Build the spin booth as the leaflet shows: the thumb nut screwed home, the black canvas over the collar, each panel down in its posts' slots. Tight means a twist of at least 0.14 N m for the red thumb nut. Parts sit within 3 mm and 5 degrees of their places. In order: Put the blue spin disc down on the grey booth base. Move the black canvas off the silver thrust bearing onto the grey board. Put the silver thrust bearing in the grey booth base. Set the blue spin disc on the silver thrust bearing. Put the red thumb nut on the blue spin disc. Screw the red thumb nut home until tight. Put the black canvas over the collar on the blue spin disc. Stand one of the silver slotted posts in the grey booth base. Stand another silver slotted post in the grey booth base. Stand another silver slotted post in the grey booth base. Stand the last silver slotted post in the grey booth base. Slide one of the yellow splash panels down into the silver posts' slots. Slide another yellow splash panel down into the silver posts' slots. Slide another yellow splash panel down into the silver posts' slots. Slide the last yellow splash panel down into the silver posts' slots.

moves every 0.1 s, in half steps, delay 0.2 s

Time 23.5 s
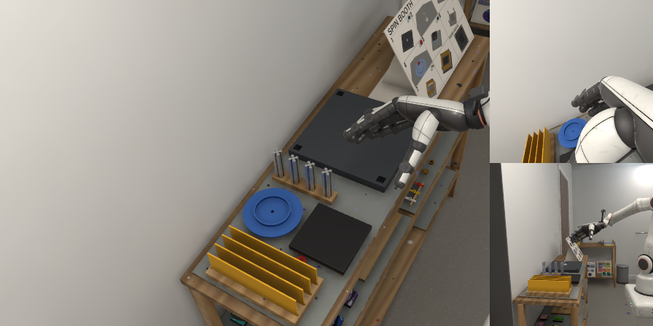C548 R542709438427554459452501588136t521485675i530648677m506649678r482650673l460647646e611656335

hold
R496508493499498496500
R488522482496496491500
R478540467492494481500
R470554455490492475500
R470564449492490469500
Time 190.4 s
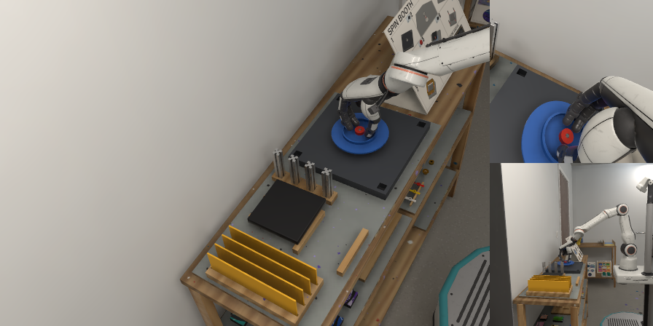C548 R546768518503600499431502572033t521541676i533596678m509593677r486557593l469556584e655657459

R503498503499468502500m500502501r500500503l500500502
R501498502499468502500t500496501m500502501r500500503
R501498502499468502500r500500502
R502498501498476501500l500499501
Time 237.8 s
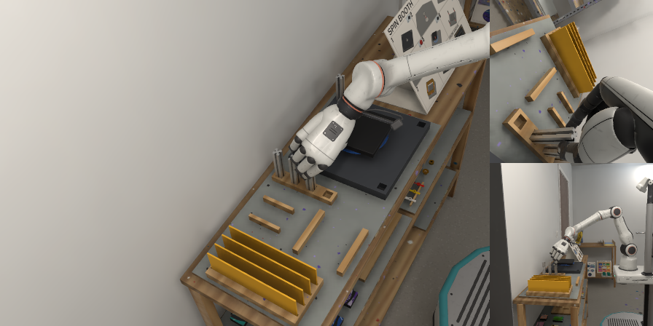C548 R507761478459587527444500417006t522546676i522586678m509562606r486557594l470555585e639661462

Rt501510497i501490496m500500496r500500496l501501497
Rt501516495i502484494m500499495l501501496
R504484501t502517494m500500495r500500496
R504462501t502518495i503484495m500500495r500500496l501501496
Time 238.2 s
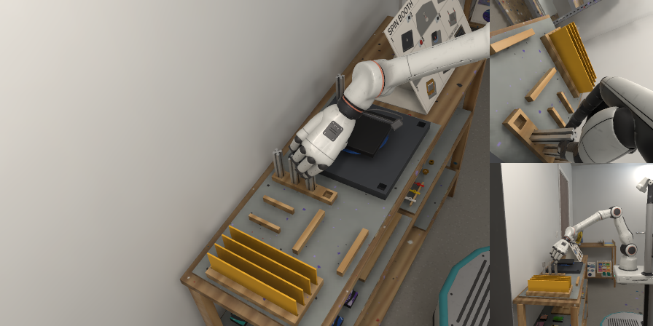C548 R507761478459587527444500417005t522547677i522584678m509562605r486557593l470555584e639661462

R502434501t501517495m500500495r500500496
R504414501m500500496r500501496l501501497
R517412506500508500500m500500496r500501496l500501497
R536428520499520498500m500500496r500501496l500501497
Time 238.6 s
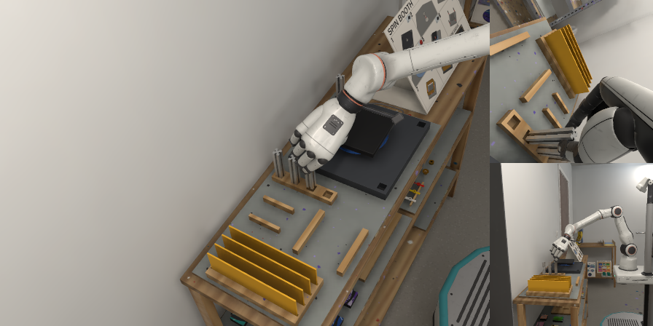C548 R507754478459587527444500417003t522548676i523584678m509562598r486557587l470557578e642660461

R552456530499528498500m500500496r500501496l500501497
R563482537499534498500m500500496r500501497l500501497
R565496537499536498500
R565498537499538496500t502516495m500501498r499502498
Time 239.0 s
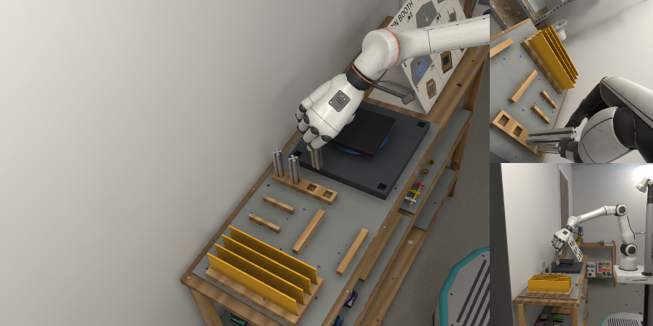C548 R514739482463587532434499425003t522548676i523584678m510562593r486558583l470558575e652657458

R564498539499538496500
R564500539499536496500m500502499
R566500542499536496500
R564500539499538496500
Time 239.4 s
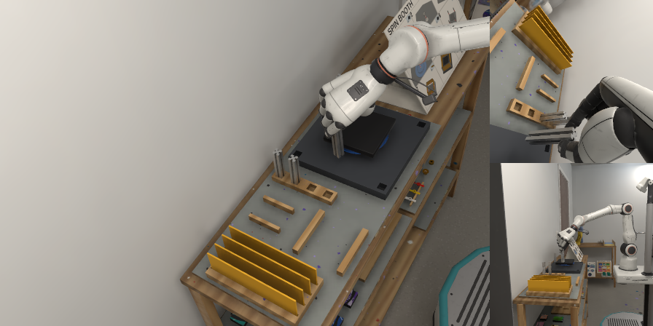C548 R528738491475589539416500446004t522548676i523584678m510563590r486560580l469559573e665655454

R562500539501538496500
R564500541501538496500
R562498541499536496500
R562500541500536494500
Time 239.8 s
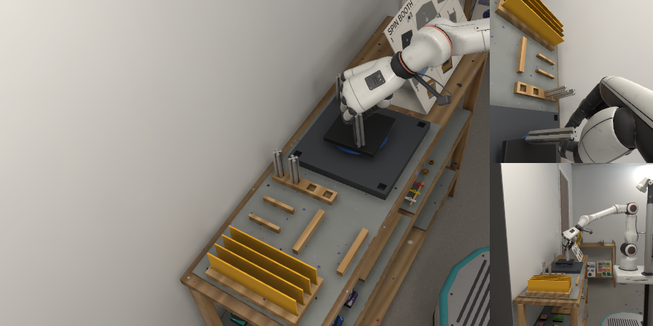C548 R542738500488590543404501471004t522548676i523584678m510564589r486560580l469559573e675655450

R564500541500536494500
R564500541500536494500
R565500544500538494500
R563500543502538494500
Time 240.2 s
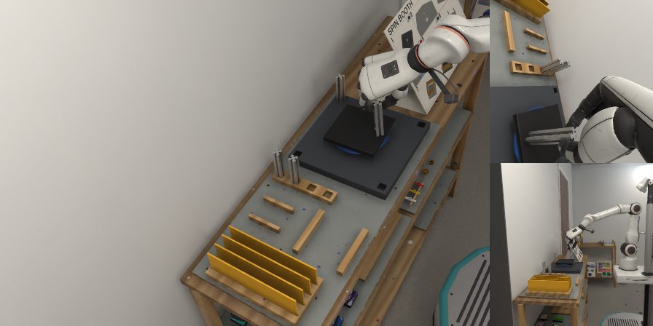C548 R556738508501591542400503498004t522548676i523584678m510564589r486560580l469559573e682656447

R563500543502538494500
R563500543499538496500
R563500543499536496500
R563502543500536494500
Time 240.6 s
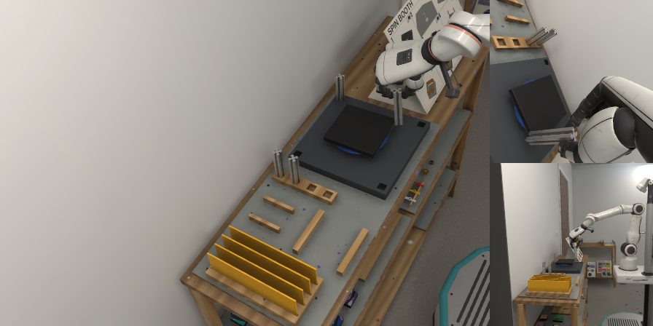C548 R571738518515591539404505526004t522548676i523584678m510564589r486560580l469559573e686656444

R558514540500534494500
R545532532500528494500
R532546521502518494500
R514550508
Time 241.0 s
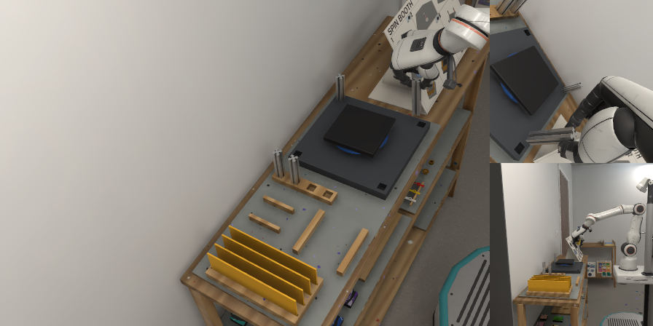C548 R585739526526591531414507551004t522548676i523584678m510564589r486560580l469559573e687657443

R502536501
R501516498
R501502498500500500500t503517495r500501499
hold
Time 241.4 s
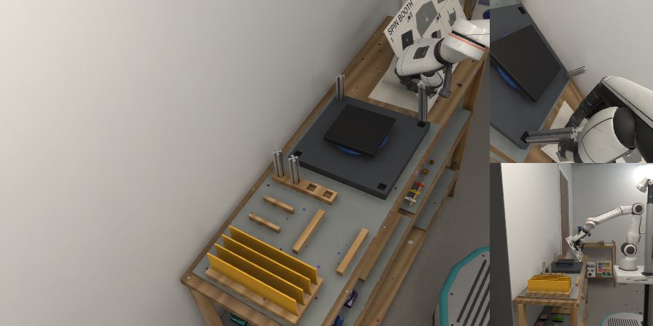C548 R589749529531590529419509558004t522548676i523584678m510564589r486560580l469559573e684656444

hold
hold
hold
R499500502
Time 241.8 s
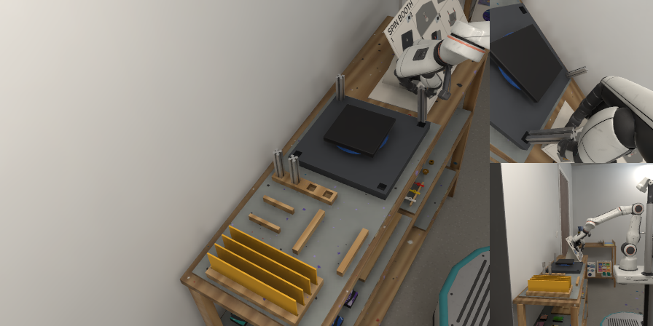C548 R589749529531590529419509558004t523548676i523584678m510564589r486561580l469559572e684656444

hold
R502500501
hold
hold
R502514501
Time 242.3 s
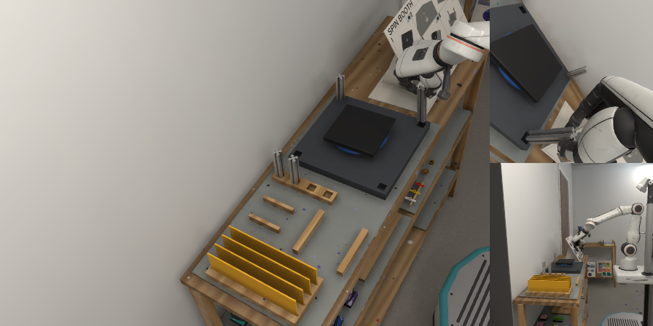C548 R589749529531590529419509558004t523548676i523584678m510564589r486561580l469559572e684656444

R501526502
R503524505
R503512505
R501506504
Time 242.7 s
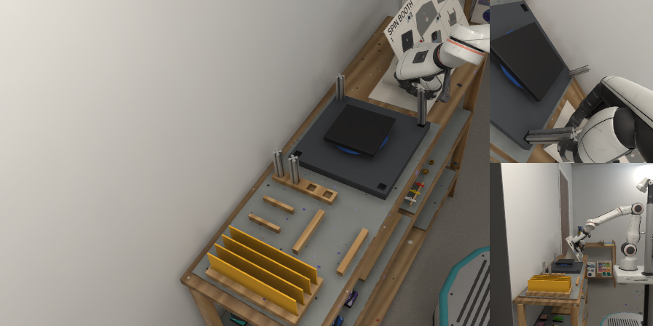C548 R589752529531590529419509558004t523548676i523584678m510564589r486561580l469559572e683656445

R501504504
R501504504
R503506503502500501500
R506506493509498504500
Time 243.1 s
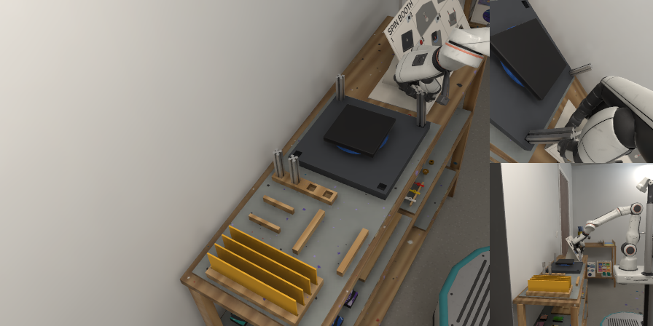C548 R589754530531590529419509558004t523548676i523584678m510564589r486561580l469559572e682656445

R508506484514498508500
R510504478518496509500
R509504480518496509500
R505504487511498505500
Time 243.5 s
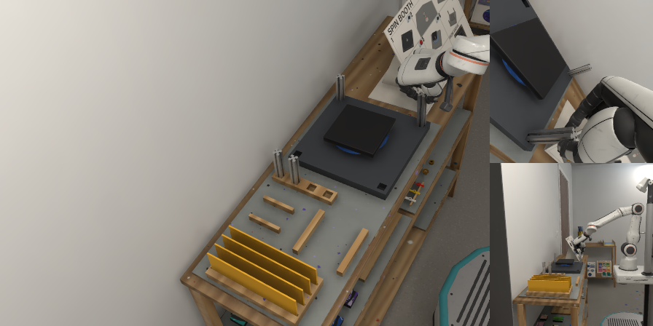C548 R590756529528589535418503557004t523548676i523584678m510564589r486561580l469559572e685656444

hold
hold
R502498501
hold
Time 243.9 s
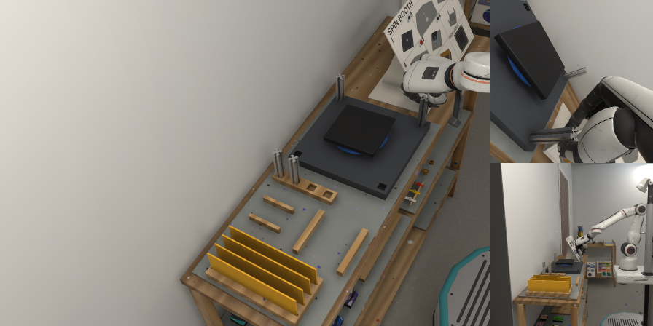C548 R591756527524587543417495556004t523548676i523584678m510564589r486561580l469559572e691657442

R502500501
R500506500
R500512500
R500516500
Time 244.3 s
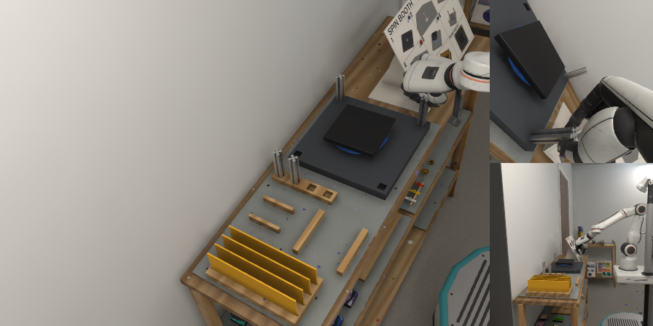C548 R591756527524587543417495556004t523548676i523584678m510564589r486561580l469559572e691657442

R501514498
R502508499
hold
hold
